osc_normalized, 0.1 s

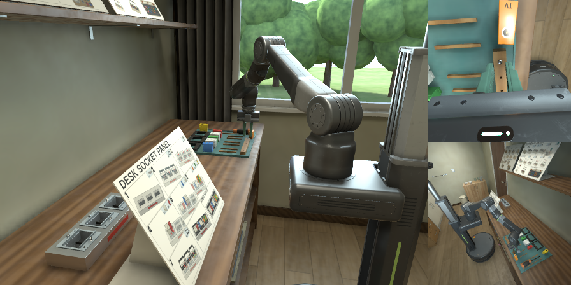R 375 -624 52, 0 1 -100, -100 -3 0, 20. Base. Camera 213 969 541, 20 -93 -32, -98 -21 0

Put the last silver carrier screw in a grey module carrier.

[-0.004, 0.007, -0.026, 0.000, 0.000, 0.000, 0.64, 0.000, 0.000, 0.000]
